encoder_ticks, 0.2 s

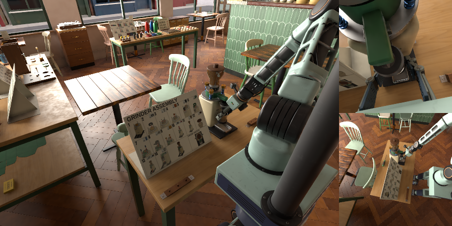R joints 80 47 37 129 15 -6 -72, 421 -260 104, 50 0 -87, 1 -100 0, 57. Torso joints 426. Base. Camera -136 486 734, 68 -46 -57, -58 -82 -3
2955,2578,2474,3510,2218,1975,1234,57,426,0,0,2048

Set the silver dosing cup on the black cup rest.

2980,2549,2492,3526,2216,1991,1238,57,426,0,0,2048
